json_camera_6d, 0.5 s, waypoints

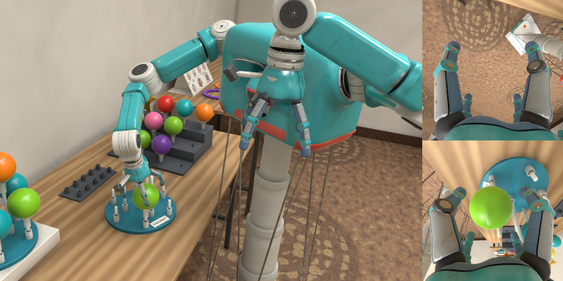R -220 157 1233, 10 71 69, -32 -64 70, 111, tips 0 -63 123, 62 0 123, 0 62 123, -62 0 123. L 113 -10 687, -7 90 43, -62 -38 68, 126, tips 0 73 123, 73 0 123, 0 -73 123, -73 0 123. Base. Camera 1602, 7 -90 -43
{"right": {"position": [-0.220, 0.157, 1.233], "rotation": [-0.943, 0.290, -0.163, -0.317, -0.638, 0.702], "gripper": 0.111, "thumb": [0.000, -0.063, 0.123], "index": [0.062, 0.000, 0.123], "middle": [0.000, 0.062, 0.123], "ring": [-0.062, 0.000, 0.123]}, "left": {"position": [0.113, -0.010, 0.687], "rotation": [-0.777, 0.222, -0.589, -0.625, -0.379, 0.682], "gripper": 0.126, "thumb": [0.000, 0.073, 0.123], "index": [0.073, 0.000, 0.123], "middle": [0.000, -0.073, 0.123], "ring": [-0.073, 0.000, 0.123]}, "base": [0.000, 0.000, 0.000]}

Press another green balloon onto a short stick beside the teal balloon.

{"right": {"position": [-0.297, 0.090, 1.239], "rotation": [-0.944, 0.289, -0.158, -0.313, -0.638, 0.704], "gripper": 0.112, "thumb": [0.000, -0.063, 0.123], "index": [0.063, 0.000, 0.123], "middle": [0.000, 0.062, 0.123], "ring": [-0.062, 0.000, 0.123]}, "left": {"position": [0.113, -0.010, 0.687], "rotation": [-0.777, 0.222, -0.589, -0.625, -0.379, 0.683], "gripper": 0.126, "thumb": [0.000, 0.073, 0.123], "index": [0.073, 0.000, 0.123], "middle": [0.000, -0.073, 0.123], "ring": [-0.073, 0.000, 0.123]}, "base": [0.000, 0.000, 0.000]}
